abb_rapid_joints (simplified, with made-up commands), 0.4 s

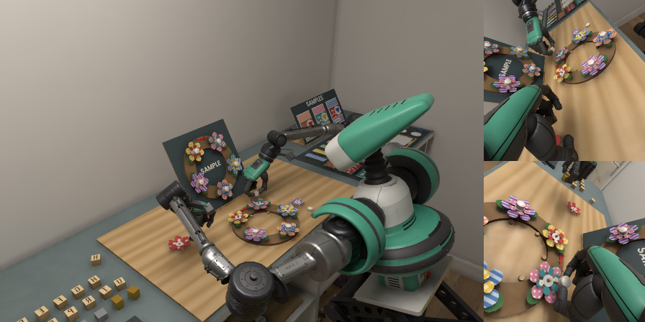R joints 121 32 -95 97 109 -55 -13, 537 35 60, 0 0 -100, 26 97 0, 6, tips 18 31 106, 18 61 108, 7 44 71, -9 41 63, -22 40 57. L joints 107 84 -72 99 125 -86 -57, 482 347 95, 0 -2 -100, -25 97 -2, 29, tips 16 -17 107, 16 -76 107, 7 -44 74, -9 -40 66, -21 -39 59. Torso joints 112. Base. Camera -261 983 829, 60 -66 -45, -75 -67 -2
T_ROB_R: MoveAbsJ [121.2,32.1,-95.0,96.7,109.0,-54.6,-13.4], v10, fine, tool0;
T_ROB_R: g_MoveTo 6.4;
T_ROB_R: Set_thumb [17.6,31.0,106.3];
T_ROB_R: Set_index [17.9,61.2,108.1];
T_ROB_R: Set_middle [6.5,43.5,70.6];
T_ROB_R: Set_ring [-9.5,40.9,62.5];
T_ROB_R: Set_little [-21.7,39.9,56.7];
T_ROB_L: MoveAbsJ [106.6,83.9,-72.4,98.7,125.0,-85.5,-56.8], v10, fine, tool0;
T_ROB_L: g_MoveTo 28.6;
T_ROB_L: Set_thumb [15.8,-16.6,106.7];
T_ROB_L: Set_index [16.5,-76.5,107.4];
T_ROB_L: Set_middle [6.5,-43.9,73.8];
T_ROB_L: Set_ring [-9.5,-40.1,65.8];
T_ROB_L: Set_little [-21.3,-39.5,59.4];
Set_torso [111.6];
Set_base [0.0,0.0,0.0];

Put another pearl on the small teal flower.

T_ROB_R: MoveAbsJ [121.2,31.5,-94.9,96.9,108.6,-54.3,-12.5], v20, fine, tool0;
T_ROB_R: g_MoveTo 4.9;
T_ROB_R: Set_thumb [17.5,31.5,106.2];
T_ROB_R: Set_index [18.0,59.4,107.7];
T_ROB_R: Set_middle [6.5,43.5,70.5];
T_ROB_R: Set_ring [-9.5,41.0,62.4];
T_ROB_R: Set_little [-21.5,39.9,56.6];
T_ROB_L: MoveAbsJ [106.7,83.9,-72.4,98.7,124.8,-85.5,-56.7], v10, fine, tool0;
T_ROB_L: g_MoveTo 28.2;
T_ROB_L: Set_thumb [15.3,-16.2,106.5];
T_ROB_L: Set_index [16.5,-76.6,107.4];
T_ROB_L: Set_middle [6.6,-43.9,73.0];
T_ROB_L: Set_ring [-9.5,-40.0,65.8];
T_ROB_L: Set_little [-21.1,-39.5,59.5];
Set_base [-0.2,0.0,0.0];
